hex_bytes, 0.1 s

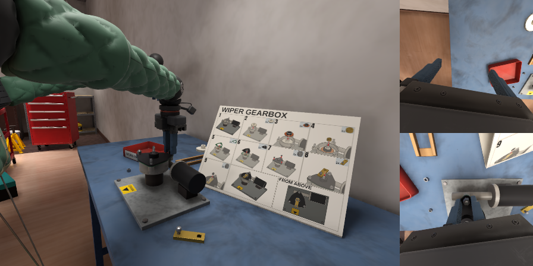R -95 205 642, 0 100 0, 74 0 -67, 22. L -259 60 1185, 0 100 0, 44 0 -90, 110. Camera 1183, 1 22 98, 100 -3 0

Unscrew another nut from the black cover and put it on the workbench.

8047FB7FB7FE7FEA82CC38007FF800800800800000
